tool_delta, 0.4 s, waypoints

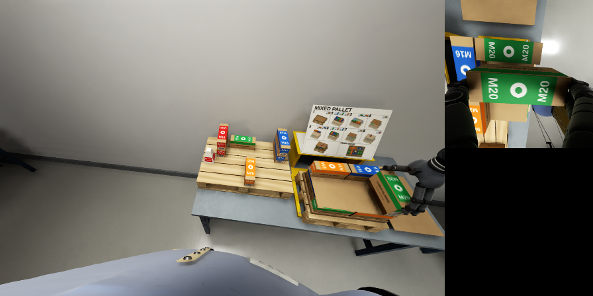R 759 648 305, 0 100 0, -12 0 -99, 152, tips 0 -99 171, 15 98 173, -15 98 173. Base. Camera 995, -1 76 65, 100 1 0

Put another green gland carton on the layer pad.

R499501557501500500500t500513506i500488505m500490504 B500501500
